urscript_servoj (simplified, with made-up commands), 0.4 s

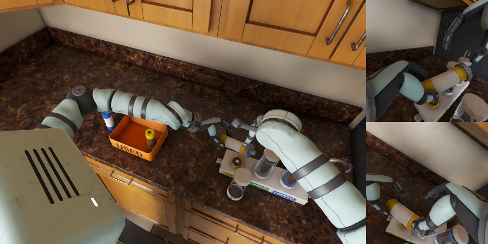R joints 93 80 -64 114 105 -83 94, 513 -216 256, 2 26 -97, 100 -8 0, 54, tips 13 6 105, 18 72 105, 3 73 105. L joints 92 36 -77 94 70 -31 105, 517 -152 182, -19 -76 -62, -96 27 -3, 27, tips 13 -19 104, 19 -58 105, 3 -59 105. Torso joints 273. Base. Camera 78 -210 777, 57 29 -77, 46 -89 1
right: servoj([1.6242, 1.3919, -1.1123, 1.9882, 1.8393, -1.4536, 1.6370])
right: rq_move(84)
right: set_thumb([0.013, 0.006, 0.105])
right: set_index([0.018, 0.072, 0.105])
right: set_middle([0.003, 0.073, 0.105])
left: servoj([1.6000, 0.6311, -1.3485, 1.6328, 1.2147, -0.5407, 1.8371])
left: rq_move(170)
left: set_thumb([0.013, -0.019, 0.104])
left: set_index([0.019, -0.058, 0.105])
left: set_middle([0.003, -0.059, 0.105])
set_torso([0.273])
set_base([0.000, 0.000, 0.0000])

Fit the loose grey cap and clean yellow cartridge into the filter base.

right: servoj([1.6178, 1.3435, -1.1265, 2.0654, 1.7606, -1.4280, 1.8024])
right: set_index([0.018, 0.073, 0.105])
left: servoj([1.4754, 0.7188, -1.2367, 1.8353, 0.9740, -0.7476, 2.2164])
left: rq_move(217)
left: set_thumb([0.016, -0.049, 0.093])
left: set_index([0.017, -0.038, 0.098])
left: set_middle([0.003, -0.048, 0.101])
set_base([0.000, 0.000, -0.0002])
